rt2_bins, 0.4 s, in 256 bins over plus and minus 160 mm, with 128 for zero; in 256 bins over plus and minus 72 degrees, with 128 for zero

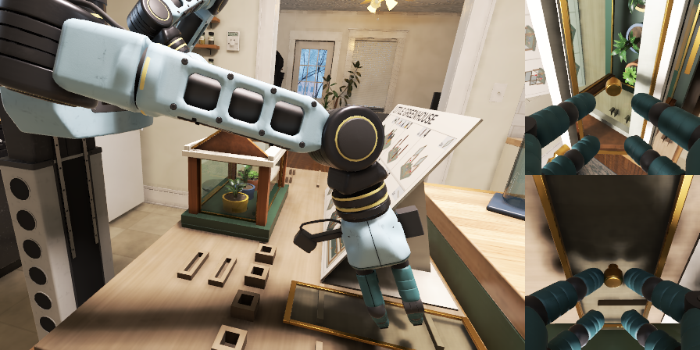R 705 -285 48, 43 -1 -90, 1 100 -1, 14, tips 19 -14 131, 19 16 131, -19 15 131, -19 -15 131. L 356 10 234, 57 27 -78, -80 -1 -59, 25, tips 19 21 131, 19 -20 131, -19 -18 130, -19 17 131. Base. Camera 591 -596 295, -19 93 -30, 97 22 7

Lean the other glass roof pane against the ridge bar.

0 128 128 128 128 128 128 226 128 127 127 128 129 128 128 125 128 128 132 128 116 141 145 126 137 173 184 128 131 128 128 124 128 128 123 129 128 133 128 128 128 128
